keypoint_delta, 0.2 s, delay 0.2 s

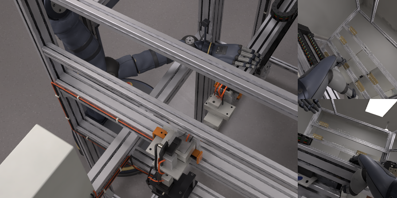R 275 1298 962, 77 64 -8, 56 -73 -40, 70, tips 5 10 123, 17 99 124, 2 91 125, -13 96 121, -28 104 102. L 329 1098 1117, 32 10 -94, -94 -5 -32, 96, tips 15 12 123, 21 -106 124, 4 -106 125, -13 -107 122, -28 -104 102. Camera 2327, -6 85 53, 100 7 0

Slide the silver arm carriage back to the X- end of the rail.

R496496498498504505506495505t500496500i500504500m500503500r500503500l500499501 L498500508501498500501498500
